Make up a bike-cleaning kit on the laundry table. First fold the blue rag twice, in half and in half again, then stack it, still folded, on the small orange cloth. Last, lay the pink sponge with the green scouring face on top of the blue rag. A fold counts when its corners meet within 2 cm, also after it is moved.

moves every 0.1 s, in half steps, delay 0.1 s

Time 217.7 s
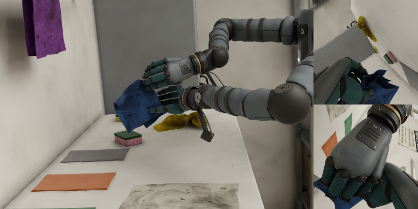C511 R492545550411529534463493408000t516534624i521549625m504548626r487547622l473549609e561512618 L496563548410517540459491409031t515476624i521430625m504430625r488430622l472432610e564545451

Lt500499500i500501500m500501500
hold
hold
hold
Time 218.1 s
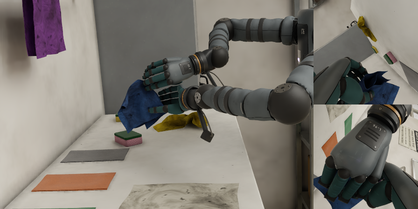C511 R492545550411529534463493408000t516534624i521549625m504548626r487547622l473549609e561512618 L496563548410517540459491409030t515476624i521430625m504430625r488430622l472428609e564545451

hold
hold
hold
hold
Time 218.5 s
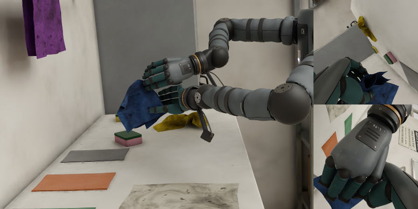C511 R492545550411529534463493408000t516534624i521549625m504548626r487547622l473549609e561512618 L496563548410517540459491409030t515476624i521430625m504431625r488430622l472428609e564545451

hold
hold
hold
hold
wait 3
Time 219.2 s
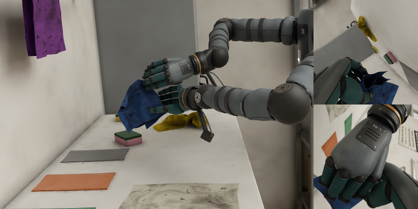C511 R492545550411529534463493408000t516534624i521549625m504548626r487547622l473549609e561512618 L496563548410517540459491409030t515476624i521430625m504431625r488430622l472428609e564545451

hold
L503500500t500504500i500496500m500496500r500496500l500496500
L503498497t500507500i500493500m500493500r500493500l500493500
L503496493
L509496492
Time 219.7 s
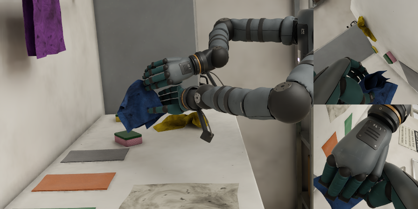C511 R492545550411529534463493408000t516534624i521549625m504548626r487547622l473549609e561512618 L496563547410517540459491409039t515480624i521426625m504426625r488425622l472424609e564544451

L518496491
L524496489t500498500r500502500l500501500
L526494490t500498500i500502500m500502500
L523494493
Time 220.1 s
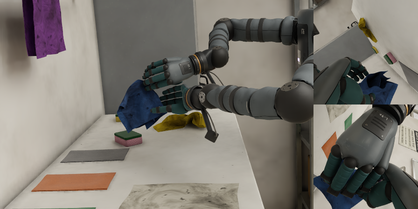C511 R492545550411529534463493407000t516534624i521549625m504548626r487547622l473549609e561512618 L500562544410517540459491409042t515481624i521424625m504424625r488424622l472422609e567544447

L514496499
hold
hold
Lt500495500i500505500m500505500r500505500l500505500
hold
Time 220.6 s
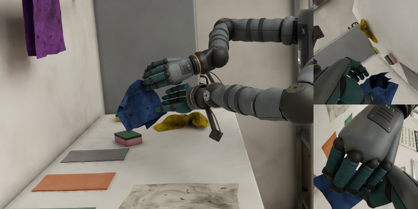C511 R492545550411529534463493408000t516534624i521549625m504548626r487547622l473549609e561512618 L501561544410517540459491409040t515481624i521426625m504426625r488425622l472423609e568544447

Li500505500m500505500r500505500l500505500
Lt500496500i500505500m500505500r500505500l500505500
Lt500496500i500505500m500505500r500505500l500505500
Lt500496500i500505500m500505500r500505500l500505500
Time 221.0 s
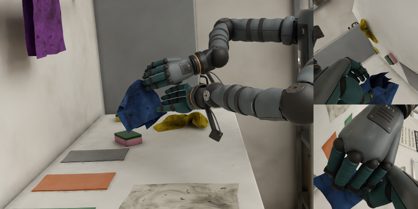C511 R492545550411529534463493408000t516534624i521549625m504548626r487547622l473549609e561512618 L501561544410517540459491409028t515475624i521432625m504432625r488432622l472430609e568544447

Lt500496500i500505500m500505500r500506500l500505500
Lt500495500i500505500m500505500r500505500l500505500
Li500505500m500505500r500506500l501505500
Lt500495500i500505500m500505500r500506500l501505500
